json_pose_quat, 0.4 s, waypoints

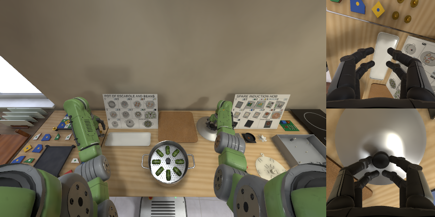R 578 -398 47, 0 0 -100, -60 -80 0, 33, tips 19 -24 147, 18 26 147, -18 10 142, -18 -11 142. L 453 406 191, 0 0 -100, 98 21 0, 29, tips 19 22 146, 18 -23 146, -18 -22 146, -18 22 146. Base. Head 0 49. Camera 112 0 825, 65 0 -76, 0 -100 0
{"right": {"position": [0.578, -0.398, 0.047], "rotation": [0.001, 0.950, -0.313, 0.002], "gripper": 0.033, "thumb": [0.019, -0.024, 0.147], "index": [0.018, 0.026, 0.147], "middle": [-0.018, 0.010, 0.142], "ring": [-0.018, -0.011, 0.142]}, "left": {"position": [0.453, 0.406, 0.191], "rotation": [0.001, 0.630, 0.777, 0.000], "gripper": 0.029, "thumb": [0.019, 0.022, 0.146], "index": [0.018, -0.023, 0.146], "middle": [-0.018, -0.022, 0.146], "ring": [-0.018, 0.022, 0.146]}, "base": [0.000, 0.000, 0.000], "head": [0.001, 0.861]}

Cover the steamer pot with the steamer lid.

{"right": {"position": [0.579, -0.398, 0.057], "gripper": 0.017, "thumb": [0.019, 0.011, 0.130], "index": [0.018, -0.022, 0.120], "middle": [-0.018, -0.018, 0.126], "ring": [-0.018, 0.017, 0.127]}, "left": {"index": [0.018, -0.022, 0.146], "ring": [-0.018, 0.021, 0.146]}, "head": [-0.002, 0.861]}
